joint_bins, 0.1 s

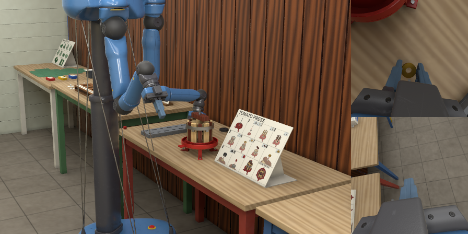R joints 38 8 128 1 -94 0, 460 -514 1143, 53 -41 -75, -61 -79 0, 0. L joints 49 -8 91 14 -102 -143, 266 350 816, -3 -40 -92, -100 8 0, 33. Torso joints 795. Base. Camera 1344 -2433 1673, -38 89 -25, 92 39 0

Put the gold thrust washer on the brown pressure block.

128 128 128 128 128 128 0 121 126 144 137 121 158 62 128 128 128 128
